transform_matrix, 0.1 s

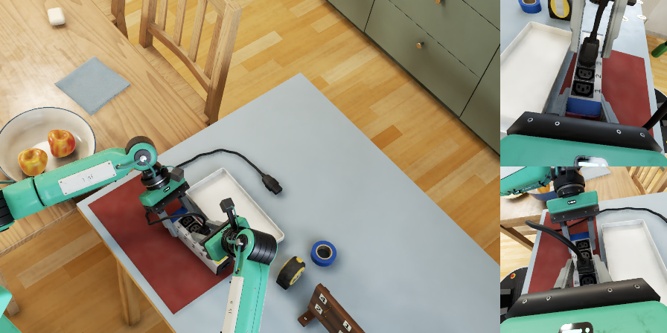R 651 -13 79, 5 74 -68, 100 -7 0, 38. L 652 53 24, -5 -72 -69, -100 7 0, 50. Camera -17 -537 1656, 47 30 -83, 66 -75 10
right matrix: 0.052 0.997 0.052 0.651 0.674 -0.073 0.735 -0.013 0.737 -0.003 -0.676 0.079; gripper: 0.038
left matrix: -0.049 -0.998 -0.047 0.652 -0.689 0.068 -0.722 0.053 0.723 -0.003 -0.691 0.024; gripper: 0.050

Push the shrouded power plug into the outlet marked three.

right matrix: 0.054 0.997 0.050 0.653 0.673 -0.073 0.736 -0.013 0.737 -0.006 -0.675 0.079
left matrix: -0.047 -0.998 -0.047 0.651 -0.697 0.066 -0.714 0.054 0.716 -0.001 -0.699 0.009; gripper: 0.040
